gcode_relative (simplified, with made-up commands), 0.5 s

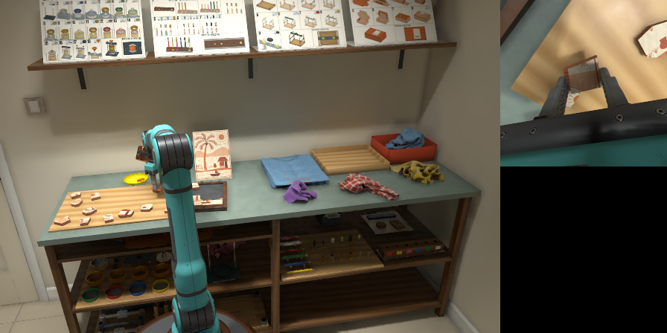R 442 452 72, -1 1 -100, -100 -8 1, 46. Base. Camera -784 -725 905, 79 45 -42, 48 -88 -3

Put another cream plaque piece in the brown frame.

G91 G1 X49.1 Y-96.3 Z-9.8 A0.0 B0.0 C-42.1 S39.8
